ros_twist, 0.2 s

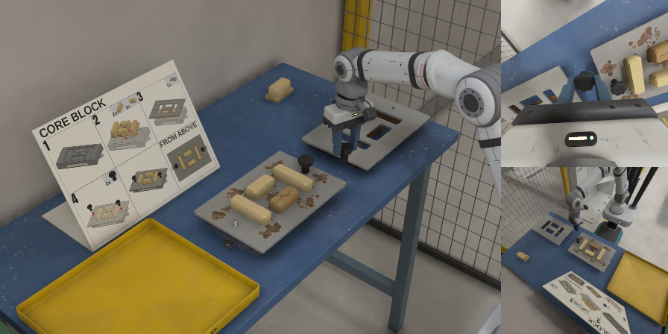R 619 -173 120, 1 0 -100, 39 92 0, 37. Base. Camera -79 1100 1124, 49 -64 -59, -79 -61 -1

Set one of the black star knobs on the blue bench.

twist: {linear: {x: -0.012, y: -0.051, z: -0.177}, angular: {x: 0.01, y: 0.00, z: -1.76}}
gripper: {position: 0.001}
cmd_vel: {linear: {x: 0.000, y: 0.000}, angular: {z: 0.00}}
